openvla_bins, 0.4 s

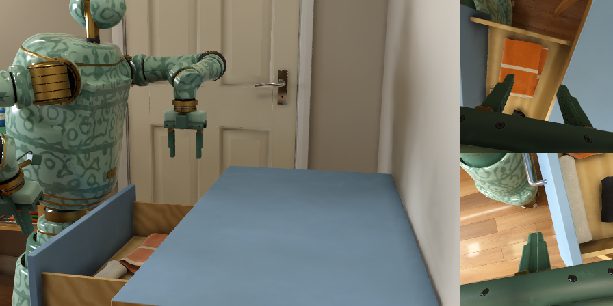R -449 166 1216, 9 81 58, 98 4 -21, 0. L -124 1 1544, -1 98 21, 98 5 -19, 66. Base. Camera 1217, 1 -98 -21

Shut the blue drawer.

131 173 136 129 128 129 0 128 128 128 128 128 128 152 128 128 128
